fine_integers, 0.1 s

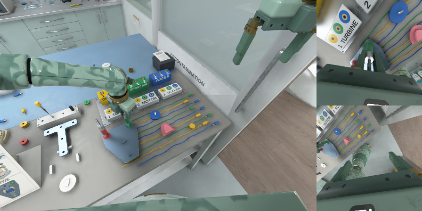R 386 -276 407, 0 0 -100, 0 -100 0, 110. L 451 115 97, 0 0 -100, -60 -80 0, 22. Base. Head -4 51. Camera 107 -5 592, 62 -4 -78, -6 -100 0
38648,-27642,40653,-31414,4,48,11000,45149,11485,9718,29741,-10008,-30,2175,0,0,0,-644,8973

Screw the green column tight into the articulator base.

38639,-27627,40654,-31418,4,48,11000,45132,11507,9674,26227,-17000,-70,1534,-7,7,3,-643,8974
